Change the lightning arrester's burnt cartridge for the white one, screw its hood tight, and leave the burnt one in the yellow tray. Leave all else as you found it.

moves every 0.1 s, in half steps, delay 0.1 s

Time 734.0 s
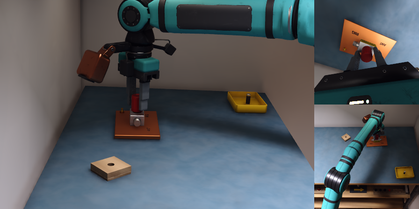C518 R491606562500600500570500429040

R502496500498366500500
R502496500500372500500
R502496500500410500500
R502496498
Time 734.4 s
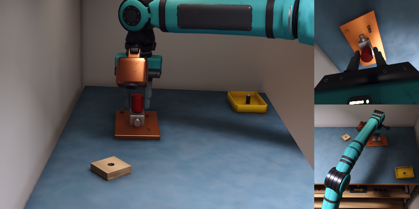C518 R491606562499600500600501501040

hold
hold
hold
R504496497500500500460
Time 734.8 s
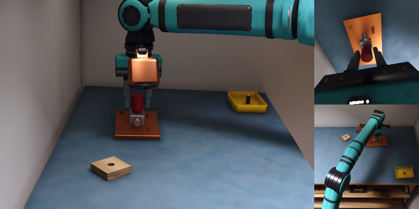C518 R491606562500600500599500512040

hold
hold
hold
R502496498500508500500
R502496498500546500500
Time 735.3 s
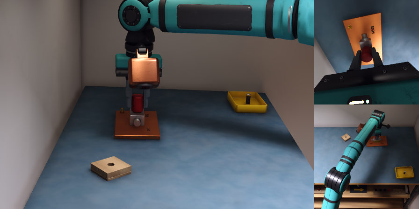C518 R491606562500600500599500512029

R502498498500590500500
R502498500500622500500
R502498500500632500500
R502498500500634500500
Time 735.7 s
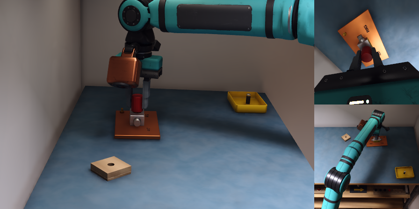C518 R491606562500600500595500469029

R502498498500636500500
R502498498500636500500
R502498498500636500500
R502498498500636500500
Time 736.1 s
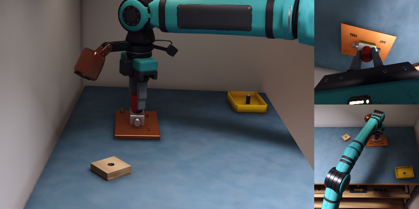C518 R491606562500600500541500409029

R502498498500636500500
R502498498500634500500
R502498498500634500500
R502498498500636500500
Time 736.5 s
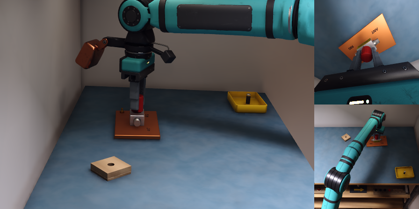C518 R491606562500600500460500409029

R502498498500636500500
R502498498500636500500
R502498498500634500500
R502498498500636500500
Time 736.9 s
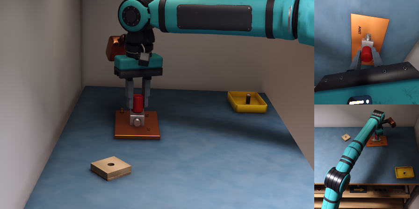C518 R491606562500600500405500469029

R502498498500636500500
R502498498500636500500
R502498498500634500500
R502498500500634500500
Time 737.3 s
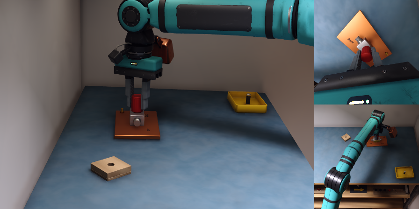C518 R491606562500600500413500550029

R502498500500636500500
R502498500500636500500
R502498498500628500500
R502498498500588500500
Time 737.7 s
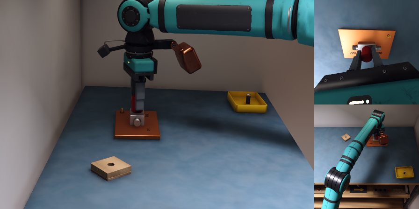C518 R491606562500600500478500598029

R502498498500544500500
hold
hold
hold
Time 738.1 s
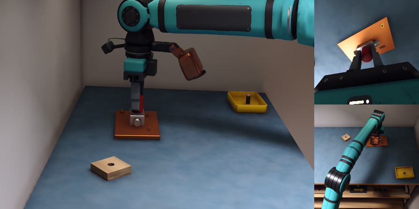C518 R491606562500600500517500599029

R502496500500500500511
hold
hold
hold
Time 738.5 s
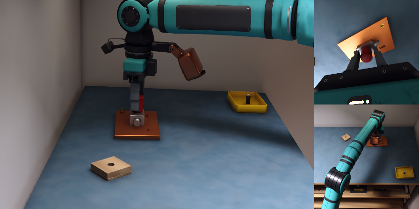C518 R491606562501600500517500599040

R504496497500494500500
R502496498500454500500
R502496498500410500500
R502496498500378502500
R504496497500366502500
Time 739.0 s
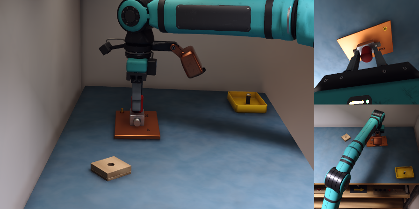C518 R491606562501600500493500600040

R504496497500364500500
R502496500500364500500
R502498500500364500500
R502498500500364502500
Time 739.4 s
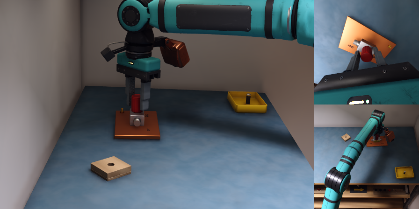C518 R491606562501600499422501563040

R502496498500366502500
R502496498500366502500
R502496498500366502500
R504496499500364502500
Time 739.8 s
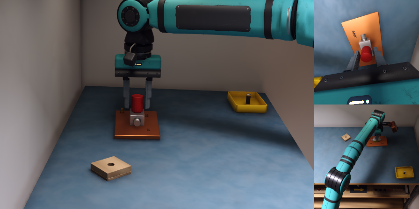C518 R491606562501600500401501485040

R504496499500364502500
R502496500500364502500
R502496498500366502500
R502496498500366500500
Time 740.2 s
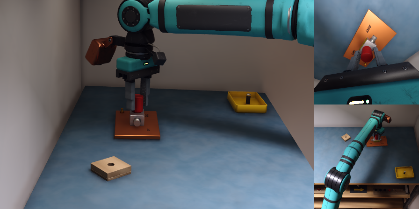C518 R491606562500600500445500416040

R502496498500364500500
R502498500500364500500
R502498500498364500500
R502496500498366500500
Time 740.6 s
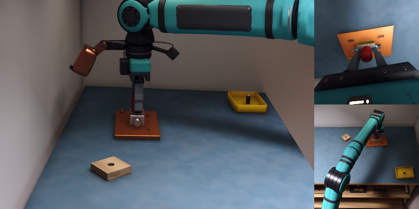C518 R491606562500600501526501403040

R502496498498366500500
R502496498500364500500
R502496498500364500500
R502496498500372500500
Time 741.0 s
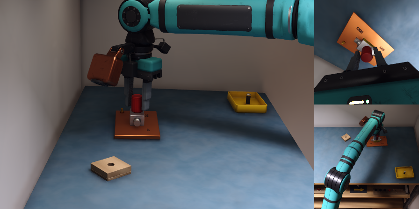C518 R491606562500600500589500454040

R502496498500412500500
R502496500500456500500
hold
hold
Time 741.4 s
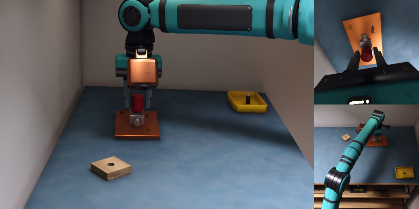C518 R491606562499600500599501512040

hold
R504498497500500500460
hold
hold
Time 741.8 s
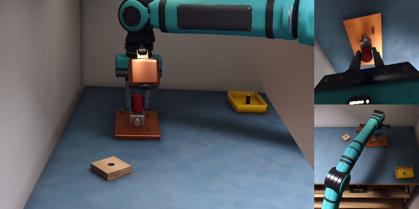C518 R491606562500600500599500513029

R502496498
R502496498500508500500
R502496498500546500500
R502496498500590500500
R504496497500622500500
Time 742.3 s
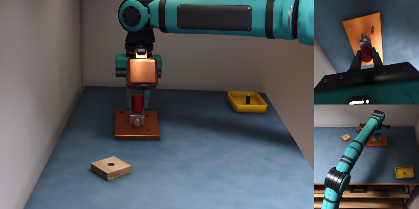C518 R491606562500600500600500505029

R504496497500634500500
R504496497500636500500
R504496497500636500500
R502496498500634500500
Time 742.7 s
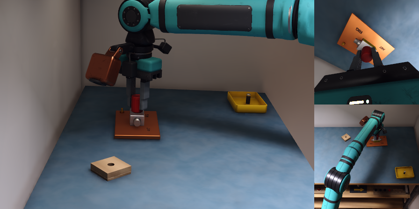C518 R491606562500600500574500433029

R502496498500634500500
R502496498500636500500
R502496498500636500500
R502496498500636500500
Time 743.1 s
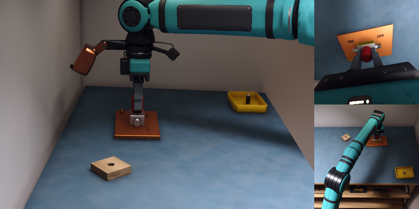C518 R491607562500600500500500400029

R502496498500636500500
R502496498500636500500
R502496498500634500500
R502496498500634500500
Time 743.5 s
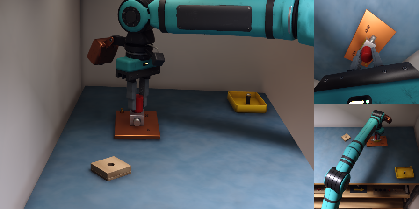C518 R491607562500600500426500433029

R502496498500636500500
R502496498500636500500
R502496498500636500500
R502496498500634500500
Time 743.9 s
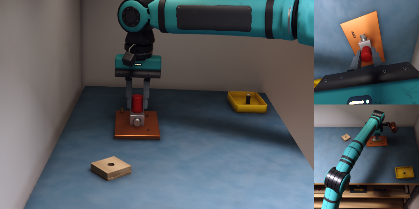C518 R491607562500600500400500510029

R502496498500636500500
R502496498500636500500
R502496498500636500500
R502496498500634500500
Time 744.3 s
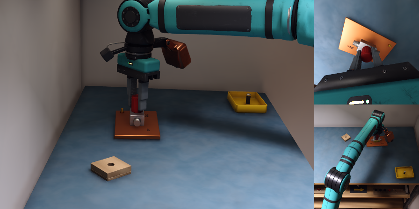C518 R491607562500600500441500581029

R502496500500628500500
R502496500500588500500
R502496500500546500500
hold
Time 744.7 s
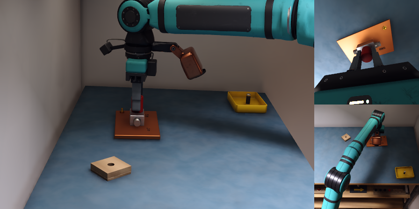C518 R491607562500600500512500599029

R502496498
hold
R502496498500500500512
hold
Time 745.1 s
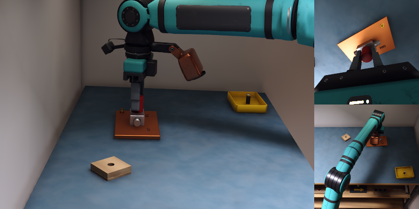C518 R491607562500600500518500598029

hold
hold
R502496500500492500500
R502496500500452500500
R502496498500408502500
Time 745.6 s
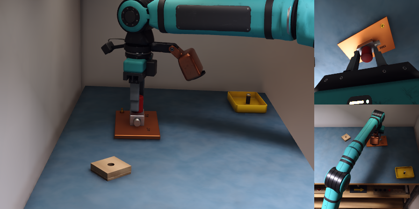C518 R491607562501600500517500599041

R504498497500378502500
R504496497500368502500
R502496500502364500500
R502496500502364500500
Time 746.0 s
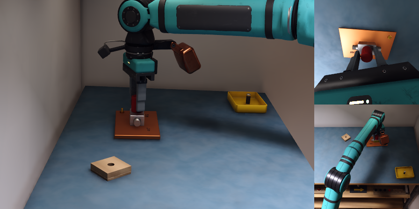C518 R491607562500600499455501589041

R502498498502364500500
R504496497500366500500
R502496498500364502500
R502496500500364502500
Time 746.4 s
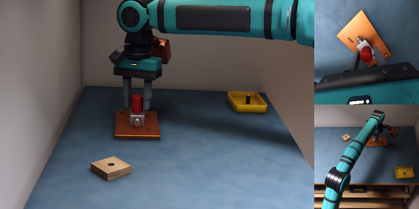C518 R491607562501600500403501526041

R502496500500364502500
R502496498500366502500
R502496498500366500500
R502496498500366500500
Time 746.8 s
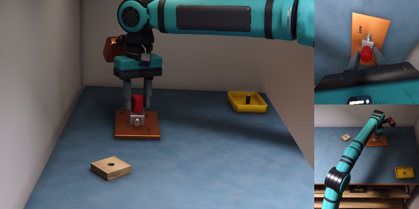C518 R491607562500600500416500446041

R502498500500364500500
R504498499498364502500
R504496499498364502500
R504496497500366500500
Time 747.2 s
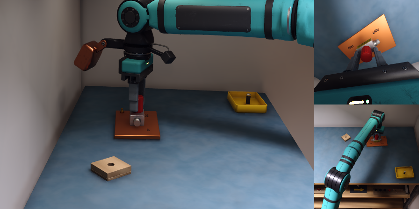C518 R491607562500600500484500401041

R502496498500366500500
R502498498500364500500
R502496500498364500500
R502496500500364500500
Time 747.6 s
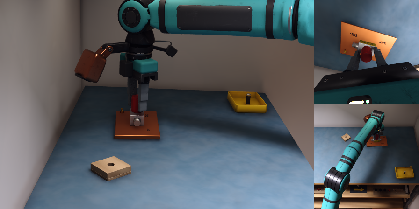C518 R491607562500600500562500422041

R502496498500366500500
R502496498500372500500
R502496498500412498500
R502496500500456498500
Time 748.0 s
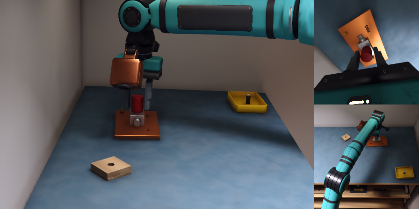C518 R491607562499600500600501493041

hold
R502498498500498500500
hold
hold
R502496500500500500460
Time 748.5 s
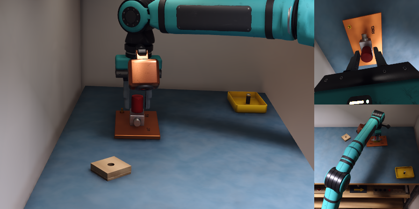C518 R491607562500600500599500513041

hold
hold
hold
R502496498500508500500
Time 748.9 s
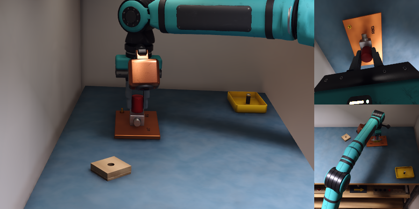C518 R491607562500600500599500513029

R502496498500546500500
R502496498500592500500
R502496498500622500500
R502496498500632500500
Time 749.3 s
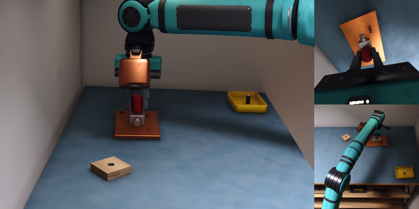C518 R491607562500600500599500488029

R502496500500634500500
R502496500500636500500
R502496500500636500500
R502496498500636500500
